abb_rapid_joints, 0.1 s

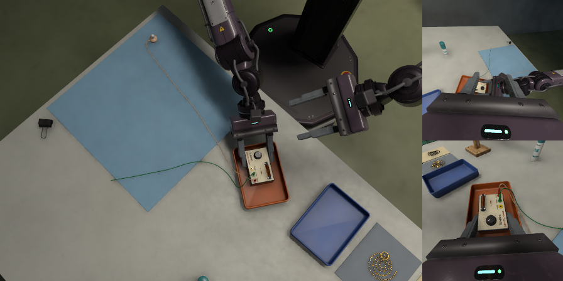R joints 51 18 -90 73 -7 -20 -115, 583 103 19, 56 57 -60, 72 -70 0, 60. L joints 73 75 -81 121 -28 -3 -86, 534 140 267, 56 -62 -55, -65 -74 18, 60. Torso joints 739. Camera 882 152 1060, -25 -16 -95, -57 82 1
T_ROB_R: MoveAbsJ [50.8,18.3,-89.7,73.4,-6.9,-19.8,-115.0], vmax, fine, tool0;
T_ROB_R: g_MoveTo 59.6;
T_ROB_L: MoveAbsJ [72.7,74.8,-81.4,121.3,-28.5,-2.6,-85.9], vmax, fine, tool0;
T_ROB_L: g_MoveTo 59.8;
Set_torso [738.6];

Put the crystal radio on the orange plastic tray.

T_ROB_R: MoveAbsJ [51.0,18.0,-89.6,73.2,-7.7,-20.2,-114.8], vmax, fine, tool0;
T_ROB_R: g_MoveTo 74.6;
T_ROB_L: MoveAbsJ [72.7,74.8,-81.4,121.3,-28.5,-2.6,-86.0], vmax, fine, tool0;
